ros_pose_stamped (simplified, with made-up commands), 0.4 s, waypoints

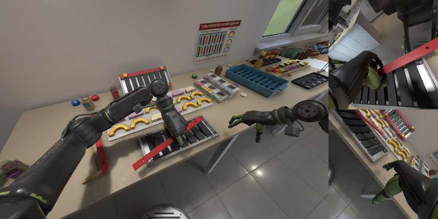R 420 -363 64, -2 1 -100, 71 71 -1, 96, tips 15 -12 123, 24 105 124, 6 106 125, -10 41 66, -22 39 59. L 372 -37 79, -1 0 -100, 77 63 -1, 10, tips 17 -29 107, 18 -63 107, 6 -45 63, -10 -43 55, -22 -42 51. Base. Head 0 44. Camera 105 -3 513, 72 0 -70, 0 -100 0
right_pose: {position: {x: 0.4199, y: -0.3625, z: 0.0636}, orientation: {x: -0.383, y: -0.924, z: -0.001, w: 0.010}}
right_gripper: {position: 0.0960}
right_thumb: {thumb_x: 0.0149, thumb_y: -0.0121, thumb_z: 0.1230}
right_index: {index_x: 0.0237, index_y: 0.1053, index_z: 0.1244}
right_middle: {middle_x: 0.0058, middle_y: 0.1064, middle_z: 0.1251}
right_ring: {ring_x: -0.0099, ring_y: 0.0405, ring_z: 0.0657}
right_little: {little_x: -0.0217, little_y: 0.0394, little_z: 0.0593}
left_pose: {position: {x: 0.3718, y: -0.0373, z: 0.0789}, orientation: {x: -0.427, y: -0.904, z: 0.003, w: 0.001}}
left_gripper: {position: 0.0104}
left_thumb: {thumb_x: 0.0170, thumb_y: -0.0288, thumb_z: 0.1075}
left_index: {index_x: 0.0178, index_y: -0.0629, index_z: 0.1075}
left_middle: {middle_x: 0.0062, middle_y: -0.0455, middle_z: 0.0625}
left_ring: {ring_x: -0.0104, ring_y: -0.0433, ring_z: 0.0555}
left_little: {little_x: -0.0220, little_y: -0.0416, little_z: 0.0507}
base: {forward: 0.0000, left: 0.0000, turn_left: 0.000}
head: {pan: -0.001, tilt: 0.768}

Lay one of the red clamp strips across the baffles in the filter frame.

right_pose: {position: {x: 0.4198, y: -0.3622, z: 0.0632}, orientation: {x: -0.383, y: -0.924, z: -0.001, w: 0.011}}
right_thumb: {thumb_x: 0.0149, thumb_y: -0.0121, thumb_z: 0.1234}
right_index: {index_x: 0.0238, index_y: 0.1058, index_z: 0.1243}
right_middle: {middle_x: 0.0059, middle_y: 0.1066, middle_z: 0.1251}
right_ring: {ring_x: -0.0100, ring_y: 0.0405, ring_z: 0.0655}
right_little: {little_x: -0.0217, little_y: 0.0395, little_z: 0.0594}
left_pose: {position: {x: 0.3682, y: -0.0985, z: 0.0649}, orientation: {x: -0.532, y: -0.847, z: 0.004, w: -0.001}}
left_gripper: {position: 0.0000}
left_thumb: {thumb_x: 0.0176, thumb_y: -0.0360, thumb_z: 0.1023}
left_index: {index_x: 0.0189, index_y: -0.0560, index_z: 0.1052}
left_ring: {ring_x: -0.0107, ring_y: -0.0437, ring_z: 0.0552}
left_little: {little_x: -0.0212, little_y: -0.0407, little_z: 0.0513}
